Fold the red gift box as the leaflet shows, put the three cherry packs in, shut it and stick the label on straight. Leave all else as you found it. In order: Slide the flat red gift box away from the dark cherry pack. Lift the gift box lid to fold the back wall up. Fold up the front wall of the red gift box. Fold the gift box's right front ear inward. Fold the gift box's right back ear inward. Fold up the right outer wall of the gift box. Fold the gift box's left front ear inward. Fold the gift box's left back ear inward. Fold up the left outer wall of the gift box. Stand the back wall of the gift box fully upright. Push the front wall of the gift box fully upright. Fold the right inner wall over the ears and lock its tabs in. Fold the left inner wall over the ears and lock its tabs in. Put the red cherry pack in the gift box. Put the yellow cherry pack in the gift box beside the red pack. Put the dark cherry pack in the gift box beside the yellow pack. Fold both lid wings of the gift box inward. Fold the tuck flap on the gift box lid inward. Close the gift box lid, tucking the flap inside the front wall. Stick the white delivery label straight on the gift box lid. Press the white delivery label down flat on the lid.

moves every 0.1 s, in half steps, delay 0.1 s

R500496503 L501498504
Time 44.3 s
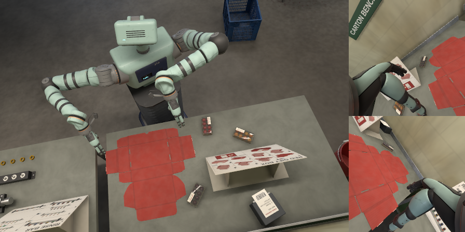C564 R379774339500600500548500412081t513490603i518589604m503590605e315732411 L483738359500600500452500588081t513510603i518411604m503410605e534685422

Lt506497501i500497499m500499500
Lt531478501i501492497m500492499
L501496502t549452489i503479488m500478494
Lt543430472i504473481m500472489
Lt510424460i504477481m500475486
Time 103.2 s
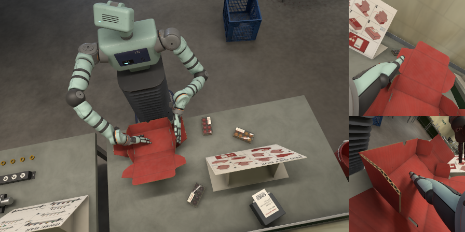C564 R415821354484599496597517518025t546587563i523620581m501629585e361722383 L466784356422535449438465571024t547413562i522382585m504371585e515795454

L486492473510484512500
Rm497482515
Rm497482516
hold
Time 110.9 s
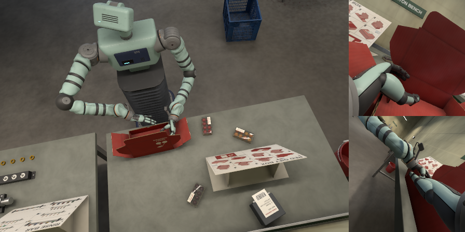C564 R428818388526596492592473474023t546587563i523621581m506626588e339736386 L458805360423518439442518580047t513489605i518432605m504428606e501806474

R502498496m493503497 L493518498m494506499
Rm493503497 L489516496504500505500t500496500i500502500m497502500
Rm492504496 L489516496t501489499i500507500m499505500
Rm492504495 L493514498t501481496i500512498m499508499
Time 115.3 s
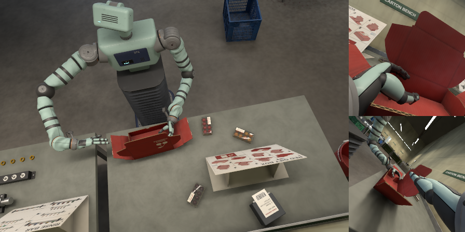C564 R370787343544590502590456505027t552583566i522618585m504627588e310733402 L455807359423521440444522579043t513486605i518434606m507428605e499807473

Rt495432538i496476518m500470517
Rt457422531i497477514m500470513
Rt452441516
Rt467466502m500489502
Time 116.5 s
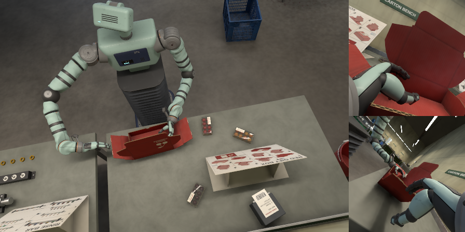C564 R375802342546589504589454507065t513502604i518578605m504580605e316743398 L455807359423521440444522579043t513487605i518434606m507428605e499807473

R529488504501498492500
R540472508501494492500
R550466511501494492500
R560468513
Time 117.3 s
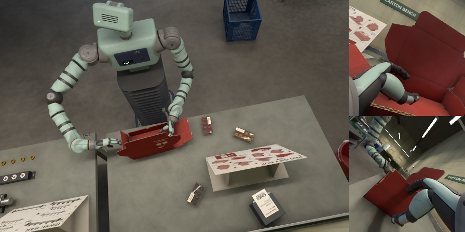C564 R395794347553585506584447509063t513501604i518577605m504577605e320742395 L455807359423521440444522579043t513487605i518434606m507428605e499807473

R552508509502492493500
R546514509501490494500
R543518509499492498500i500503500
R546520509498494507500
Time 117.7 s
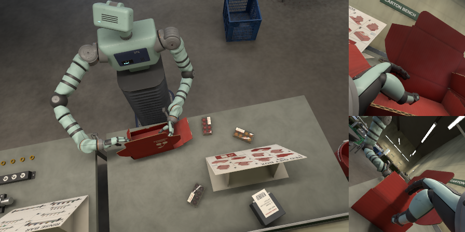C564 R407796349556582511581443515062t513501604i518575605m504577605e326746392 L455807359423521440444523580044t513487605i518434606m507428605e499807473

R543524509497494513500i500504500
R539532507496490517500i500503500
R531534503495490522500i500501500
R520534502493496529500i500499500
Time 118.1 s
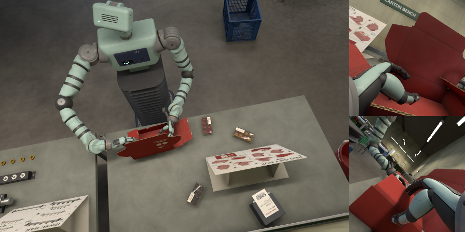C564 R414803350545588512586453522064t513502604i518579605m504577605e334746389 L455807359423521440444523579044t513487605i518434606m507428605e499807473

R510532502491500530500
R500530500493500529500
R497520497495500519500m499500500
R500508497
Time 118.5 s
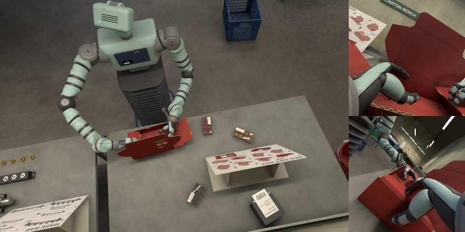C564 R414809350528596507593471524064t513501604i518578605m504578605e338742387 L455807359423521440444523579044t513487605i518434606m507428605e498807473

R502502499i500499500m499500501
hold
Rt500503500
R507504499498500504500t500506500
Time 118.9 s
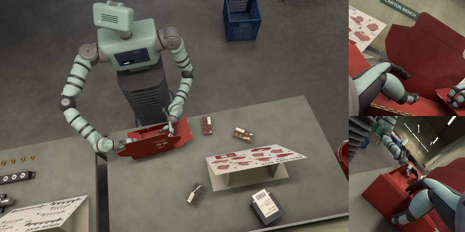C564 R414810350527596507593472524064t513501604i518578605m503579606e338742387 L455807359423521440444523579044t513487605i518434606m507428605e498807473

R513508500498500507500t500506500m501500499
R510508500495500507500t500506500
R503508500488502505500t500508501i500494501m500498500
R499508498484502503500t500508500
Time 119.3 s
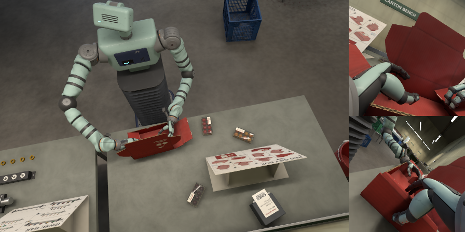C564 R415811350523597502594477525060t513505604i518577605m504578605e339741386 L455807359423521440444522579044t513487605i518434606m507428605e498807473

R499506498483502504500t500508500i500494500m500498500
R499504498481502502500 L503514500498500507500
R499504498483502501500t499506500i499495500m500498500 L503508500495500507500
R497506497483502501500t499507500i499494500m500497500 L503504500494500505500
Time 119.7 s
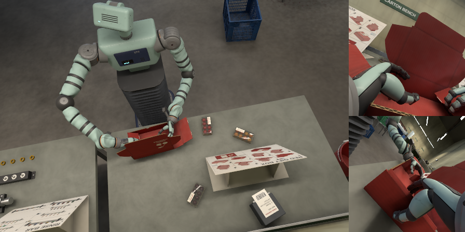C564 R414813350522597489595482526053t514510604i518574605m503576605e336739387 L455807359423521439444524579043t513487605i518434606m506428605e498807473

R496504498481502502500i499493500 L501502502493500504500
R494504499481502502500t499506500i500494500m500498500 L503502503
R497504500483502501500t499505499i500494500m500497500
R496504501483504501500t499506499i500493500m500497500 L501504502498502504500
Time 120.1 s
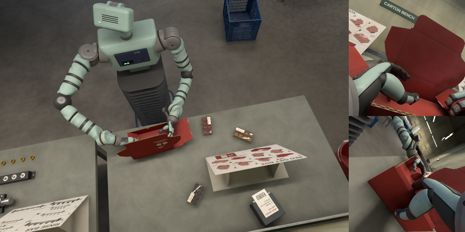C564 R413814349520595475596487527045t513515604i518570605m503573605e333738388 L455806359423519439444526578043t513487605i518434606m505430605e497807474

R496502501483504501500t500506499i500493500m500496500 Lt500501500
R497502500483504501500t500506499i500492499m500496499
R496504498483504501500t500507499i500492499m500496499
R494502499484502500500t500508499i499491499m500496500
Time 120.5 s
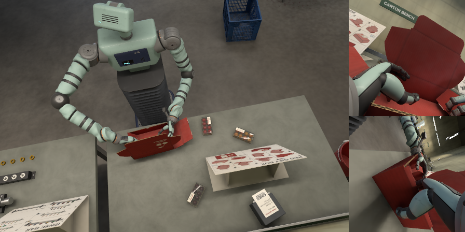C564 R412815348518591462596491525034t513520603i518565605m503568604e331735388 L455806359423519439444526579043t513488605i518434606m504430605e498807473

R494500499487500497500t500508499i499492499m500496500
R494502499493500498500t500509499i499491499m500495500
R494502499t500509498i500491498m500495499
R497502500t500509498i500490498m500495499
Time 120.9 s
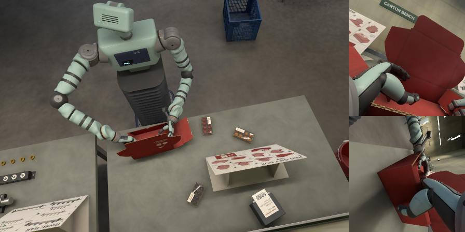C564 R411815348519588457596491525023t513526603i517560605m503564604e329736389 L455806359423519439444526579043t513488605i518434606m504430605e498807473

R497504500t501510497i500490498m500495499
Rt501510497i500490498m500496500
Rt501510497i500489497m500497500
Rt501511497i499488497m500497500
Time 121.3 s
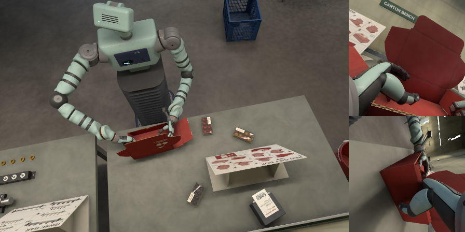C564 R410816347519588457596491525016t513530602i518557605m504558604e329736390 L455806359423519439444526579043t513488605i518434606m504430605e498807473

Rt502513496i499487496m500496499
Rt502514495i499486496m500496499
Rt502515495i500485496m500496499
Rt502516494i500485495m500496499
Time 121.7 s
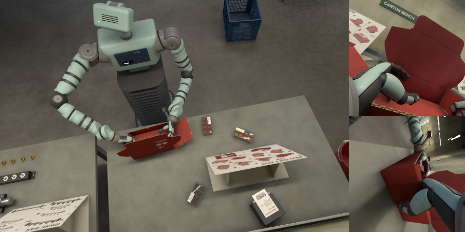C564 R410816347519588457596491525013t513530602i517555605m503556604e329736390 L455806359423519439444526579043t513488605i518434606m504430605e498807473

Rt503518494i500484495m500495499
Rt503519492i499483494
Rt503520491i499482493m500494498
hold
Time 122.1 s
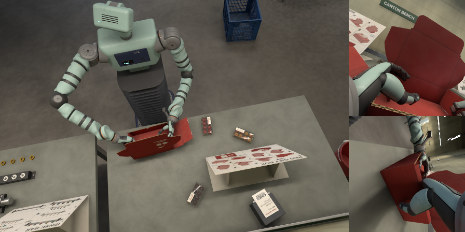C564 R410816347519588457596491525011t513531603i518555605m503555604e329736390 L455806359423519439444526579043t513488605i518434606m504430605e498807473

Rt503521491i499482493m500494498
Rt504522490i498481493
hold
Rt504524488i499480492m501493497
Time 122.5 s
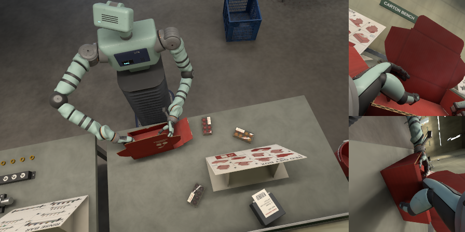C564 R410816347519588457596491525010t512531603i516554605m503554604e329736390 L455806359423519439444526579043t513488605i518434606m504430605e498807473

hold
Rt505526487i500479491
hold
Rt505527486i499478490m500492497
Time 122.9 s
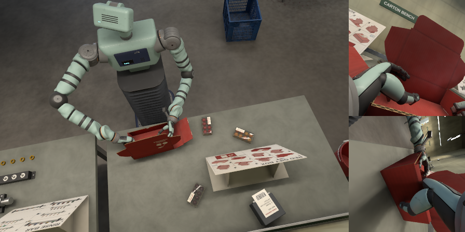C564 R410816347519588457596491525010t513532603i517554605m504554604e329736390 L455806359423519439444526579043t513488605i518434606m504430605e498807473

hold
Rt506528484i501477489m500491496
hold
hold
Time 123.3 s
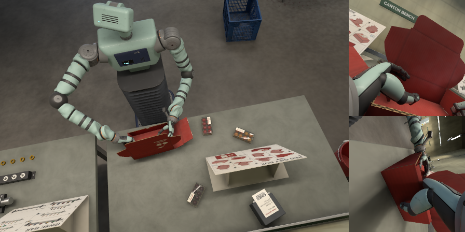C564 R410816347519588457596491525009t512532602i517553605m504554604e329737390 L455806359423519439444526579043t513488605i518434606m504430605e498807473

hold
R503506503498504507500
R500512503496506511500t505523489i500482492m500493497
R500516503499504508500t504518493i500485494m500495498
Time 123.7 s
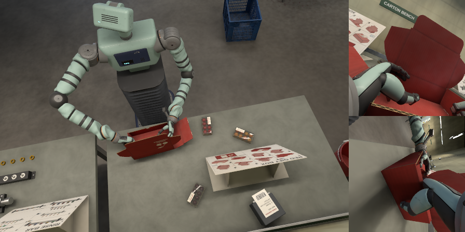C564 R410816347515588455597495523006t512534602i518552604m504553603e332732388 L455806359423519439444526579043t513488605i518434606m504430605e498807473

R500522503t504514495i499488496m500496499 L503504500
R500526503t503514494i498490497m500499500
R500530503t503513495i499492497
R500532503t504512496i500493498
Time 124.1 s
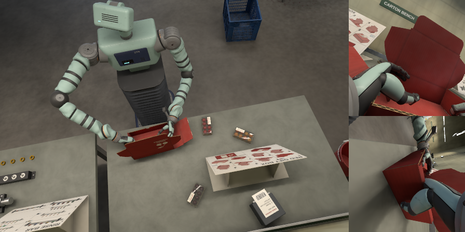C564 R410817347513588455598497522006t510533602i517550604m504552603e333732387 L455806359423519439444526579043t513488605i518434606m504431605e498807473

R500534500t504511496i500494498m500501500
R500534500t504510496
Ri500496499
hold
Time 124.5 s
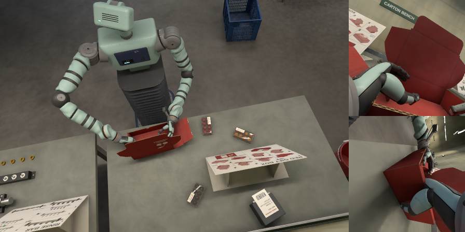C564 R410818347511589456598498521007t510532602i517549603m504553603e335732387 L455806359423519439444526579043t513488605i518434606m504431605e498807473

Rt505510497
Ri500497499
hold
R498528501
R501518502496494493500
R501506502498492488500
R500494500
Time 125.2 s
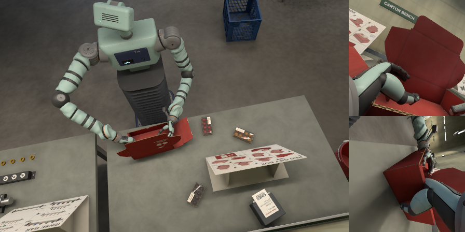C564 R410818347515589458597494523008t510531603i517549603m504553603e332735388 L455806359423519439444526579043t513488605i518434606m504431605e498807473

R500486500t504511496
R503486503t502512496i500495498m500499500
Rt501511496
hold
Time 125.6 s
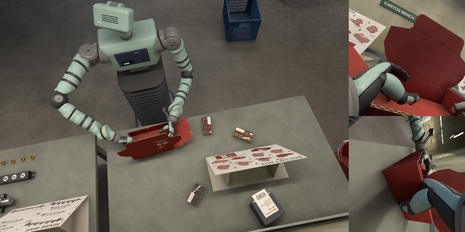C564 R410816347516589457597494524007t512532603i518549604m504553603e331734389 L456806359423519439444526579043t513488605i518434606m504431605e498807474

Rt501512496m500499501
Rt501509497i500496499m500499500
Rt500503499i500499500m500500499
Rt500499500i500501500m500501500
Rt500499500i500502500m500503500
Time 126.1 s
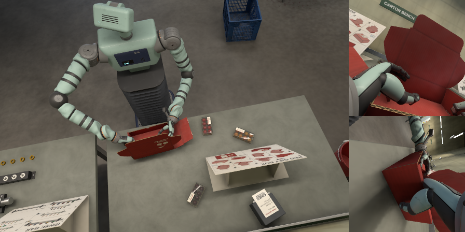C564 R410816347517588456597494524009t512530604i518550604m504552603e331734389 L456806359423519439444526579043t513488605i518434606m504431605e498807474

Rt500499500i500502500
Rt500499499m500503500
Rm500501500
Rm500499500
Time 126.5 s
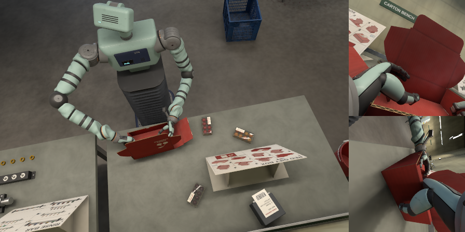C564 R410816347517588456597493524014t512528603i518554605m504555603e330735389 L455806359423519439444526579043t513488605i518434606m504432605e498807473

Ri500498499m500497500
Rm500498500
hold
Ri499498499
Rm500499500
hold
Ri500498499
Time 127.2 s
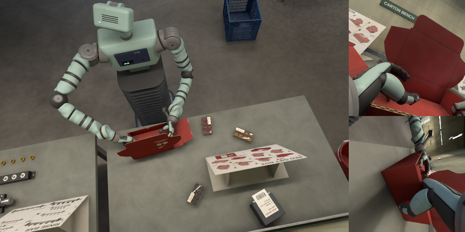C564 R410816347518588456597493524012t512528603i517553603m504553604e330735389 L455806359423519439444526579043t513488605i518434606m504432605e498807473

Rm500498499
hold
Rt501498502i500505502m500502502
Rt501500502i500506502m500503502 L501498502
L501494502
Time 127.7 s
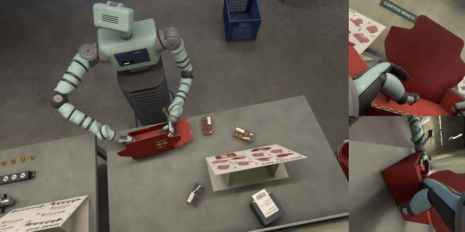C564 R410816347518588456597493524017t513527605i518557605m504556605e330735389 L455806359423519439444526579043t513488605i518434606m504432605e498807473

Rt500504500m500501500 L501494502
Rt500506500
Rt500502499 L501496502
Rt501515494i500490497m500494498 L501496502498500501500
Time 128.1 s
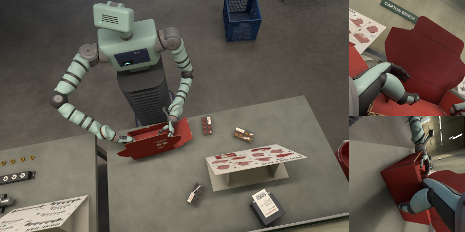C564 R410816347518588456597493524016t513529605i518558605m504557605e330735389 L456806359423518439444526579042t513488605i518434606m503433605e498807474

R501498502t504528486i499481494m500489496
Rt505535479i499476490m500486494
Rt505531481i500483493 Lt500501500i500499500
Rt506531481m500490496 L498498501
